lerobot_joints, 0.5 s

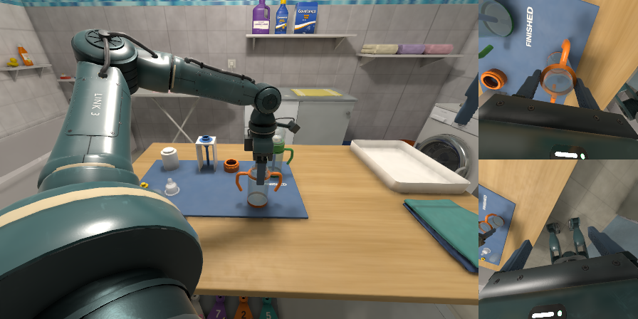R joints 148 2 -121 65 -28 98 -130, 416 -3 368, 0 0 -100, 0 -100 0, 110. L joints -31 125 25 104 117 -74 -16, 427 366 119, 0 0 -100, -68 -73 0, 65. Torso joints 320. Base. Head 49 31. Camera 89 68 432, 57 64 -51, 75 -66 0
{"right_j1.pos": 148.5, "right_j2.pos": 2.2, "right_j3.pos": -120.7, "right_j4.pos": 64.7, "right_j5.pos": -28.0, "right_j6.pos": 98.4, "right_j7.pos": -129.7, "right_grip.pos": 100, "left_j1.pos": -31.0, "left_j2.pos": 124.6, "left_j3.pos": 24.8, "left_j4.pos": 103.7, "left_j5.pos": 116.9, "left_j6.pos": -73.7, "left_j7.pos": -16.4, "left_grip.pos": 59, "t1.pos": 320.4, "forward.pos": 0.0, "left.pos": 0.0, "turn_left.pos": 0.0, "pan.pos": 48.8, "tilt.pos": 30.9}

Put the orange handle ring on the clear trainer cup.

{"right_j1.pos": 148.5, "right_j2.pos": 2.2, "right_j3.pos": -120.7, "right_j4.pos": 64.7, "right_j5.pos": -28.0, "right_j6.pos": 98.4, "right_j7.pos": -129.7, "right_grip.pos": 100, "left_j1.pos": -31.1, "left_j2.pos": 124.6, "left_j3.pos": 24.6, "left_j4.pos": 104.0, "left_j5.pos": 116.6, "left_j6.pos": -73.2, "left_j7.pos": -16.1, "left_grip.pos": 70, "t1.pos": 320.3, "forward.pos": 0.0, "left.pos": 0.0, "turn_left.pos": 0.0, "pan.pos": 48.7, "tilt.pos": 30.9}
